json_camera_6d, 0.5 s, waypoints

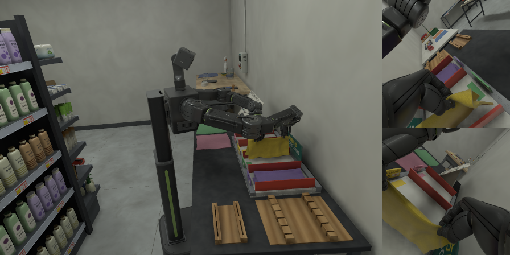R 546 48 1419, 10 91 40, 1 -40 91, 1, tips 13 26 104, 17 39 104, 3 39 105, -10 38 102, -24 40 92. L 383 75 1409, 9 93 36, 2 -36 93, 0, tips 13 -26 104, 18 -40 105, 4 -38 105, -10 -38 102, -24 -40 92. Base. Camera 782, -10 -93 -37
{"right": {"position": [0.546, 0.048, 1.419], "rotation": [-0.995, 0.085, 0.053, 0.015, -0.404, 0.914], "gripper": 0.001, "thumb": [0.013, 0.026, 0.104], "index": [0.017, 0.039, 0.104], "middle": [0.003, 0.039, 0.105], "ring": [-0.010, 0.038, 0.102], "little": [-0.024, 0.040, 0.092]}, "left": {"position": [0.383, 0.075, 1.409], "rotation": [-0.995, 0.081, 0.053, 0.020, -0.364, 0.931], "gripper": 0.000, "thumb": [0.013, -0.026, 0.104], "index": [0.018, -0.040, 0.105], "middle": [0.004, -0.038, 0.105], "ring": [-0.010, -0.038, 0.102], "little": [-0.024, -0.040, 0.092]}, "base": [0.000, 0.000, 0.000]}

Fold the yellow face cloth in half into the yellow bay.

{"right": {"position": [0.547, 0.039, 1.470], "rotation": [-0.995, 0.078, 0.059, 0.023, -0.401, 0.916], "gripper": 0.000, "thumb": [0.016, 0.057, 0.090], "index": [0.016, 0.023, 0.095], "middle": [0.004, 0.032, 0.101], "ring": [-0.010, 0.039, 0.102], "little": [-0.023, 0.040, 0.092]}, "left": {"position": [0.385, 0.075, 1.463], "rotation": [-0.995, 0.081, 0.059, 0.025, -0.364, 0.931], "gripper": 0.000, "thumb": [0.017, -0.058, 0.089], "index": [0.015, -0.021, 0.095], "middle": [0.004, -0.029, 0.100], "ring": [-0.010, -0.039, 0.102], "little": [-0.023, -0.040, 0.092]}, "base": [0.000, 0.000, 0.000]}
